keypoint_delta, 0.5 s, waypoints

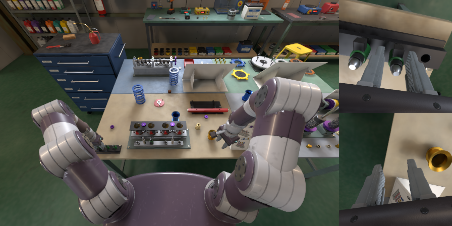R 289 667 310, 0 100 0, -41 0 91, 38. L -456 805 346, -1 100 0, -100 -1 -2, 35. Base. Head 0 52. Camera 1604, 0 79 61, 100 0 0

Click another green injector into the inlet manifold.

R500500500501500500501500500 L500500500535500501465500499 B500500500 E501500
